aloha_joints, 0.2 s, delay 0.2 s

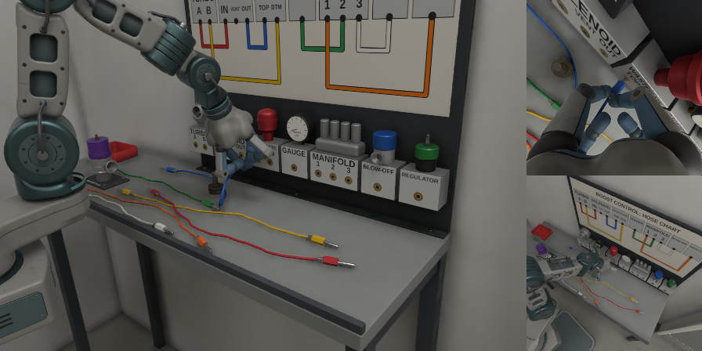R joints -16 31 5 127 -12 21 69, 625 10 87, 47 8 -88, 23 -97 3, 19, tips 0 -17 161, -1 0 149, 0 20 124, -21 0 124. Torso joints 561. Base. Camera 61 -771 431, 57 74 -36, 78 -63 -5
[-0.283, 0.535, 0.084, 2.225, -0.213, 0.373, 1.207, 0.12, 0.000, -0.017, 0.161, -0.001, 0.000, 0.149, 0.000, 0.020, 0.124, -0.021, 0.000, 0.124, 0.561, 0.000, 0.000, 0.000]

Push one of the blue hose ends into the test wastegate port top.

[-0.288, 0.527, 0.098, 2.198, -0.211, 0.353, 1.221, 0.02, 0.000, 0.008, 0.146, 0.012, 0.000, 0.157, 0.000, 0.021, 0.125, -0.020, 0.000, 0.124, 0.561, 0.000, 0.000, 0.001]
